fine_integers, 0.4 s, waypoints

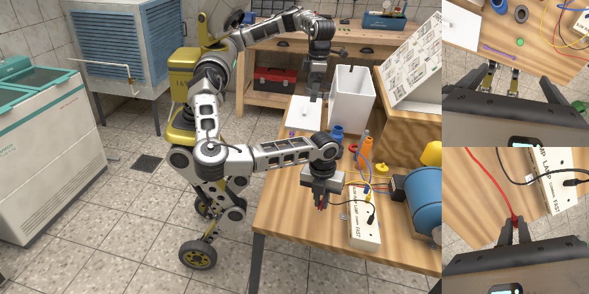R 427 -414 94, 16 1 -99, 91 -38 15, 12. L 400 -53 286, 0 0 -100, 0 -100 0, 110. Base. Camera 233 -1038 727, -14 80 -59, 99 16 -1
42707,-41366,9446,25265,17036,2142,1230,40023,-5250,28581,31411,-2,7,11000,0,0,0

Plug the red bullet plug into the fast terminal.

49846,-45878,11750,27552,14511,8619,31,40029,-5248,28575,31416,-1,8,11000,-14,1,-1
